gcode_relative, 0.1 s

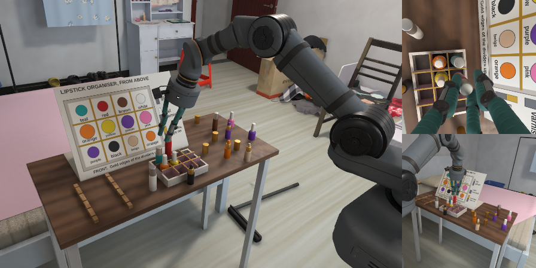R 731 205 887, 23 20 -95, 73 61 31, 24. Base. Camera -10 655 1375, 68 -55 -48, -60 -80 6

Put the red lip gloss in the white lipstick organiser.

G91 G1 X-0.8 Y-0.5 Z-2.1 A-0.1 B-0.7 C0.0 S16.8
